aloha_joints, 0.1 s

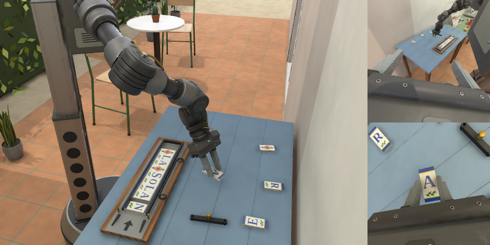R joints 43 76 -80 100 -45 -43 -22, 402 -611 66, 27 -39 -88, -82 -58 0, 34. L joints 19 64 27 140 -64 41 -98, 341 258 495, 16 -93 -33, -98 -11 -17, 110. Torso joints 903. Camera 102 -1443 798, 19 83 -53, 97 -23 0
[0.328, 1.109, 0.465, 2.447, -1.121, 0.714, -1.711, 1.00, 0.751, 1.329, -1.390, 1.753, -0.794, -0.754, -0.390, 0.31, 0.903]

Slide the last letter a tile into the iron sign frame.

[0.328, 1.110, 0.464, 2.445, -1.121, 0.713, -1.713, 1.00, 0.659, 1.497, -1.433, 1.862, -0.572, -0.700, -0.553, 0.18, 0.903]
